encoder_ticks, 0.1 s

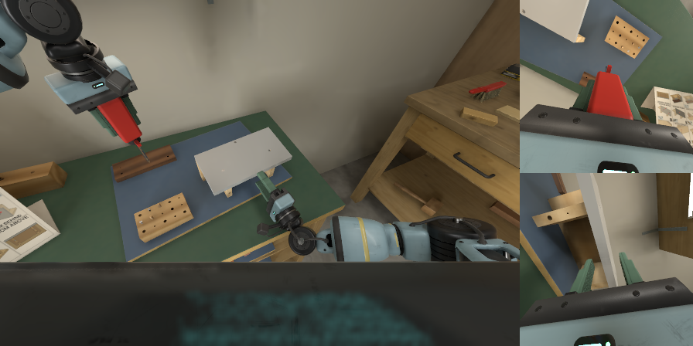R joints 57 30 -100 102 -69 -57 -150, 461 -3 115, 83 54 16, -14 -8 99, 46. L joints 114 54 -87 106 93 -101 -82, 451 298 327, 14 9 -99, -72 69 -4, 42. Torso joints 512. Base. Head 0 50. Camera 97 0 583, 64 0 -77, 0 -100 0
2699,2392,913,3212,1259,1400,336,46,3344,2663,1055,3256,3107,900,1121,42,512,0,0,2048,2047,2617

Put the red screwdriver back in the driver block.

2702,2366,923,3179,1266,1406,344,46,3344,2662,1055,3255,3107,899,1119,32,512,0,0,2048,2047,2617
